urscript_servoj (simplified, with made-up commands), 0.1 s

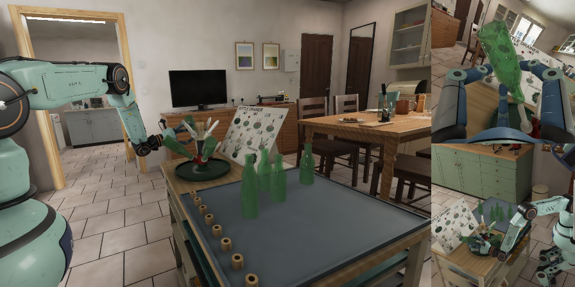R joints -43 68 76 48 -84 67, 613 378 167, 98 -13 14, -12 -99 -6, 48, tips 0 -28 145, 34 19 147, -25 15 145. Torso joints 232. Base. Camera 70 -529 344, 59 77 -23, 78 -62 -6
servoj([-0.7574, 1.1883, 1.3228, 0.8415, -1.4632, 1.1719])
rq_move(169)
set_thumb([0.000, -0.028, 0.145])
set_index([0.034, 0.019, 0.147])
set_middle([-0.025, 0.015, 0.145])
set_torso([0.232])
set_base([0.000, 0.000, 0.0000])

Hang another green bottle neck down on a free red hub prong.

servoj([-0.7576, 1.1946, 1.3242, 0.8507, -1.4734, 1.1874])
rq_move(197)
set_thumb([0.001, -0.023, 0.144])
set_index([0.012, 0.008, 0.139])
set_middle([-0.013, 0.017, 0.142])
set_base([0.000, 0.000, -0.0001])
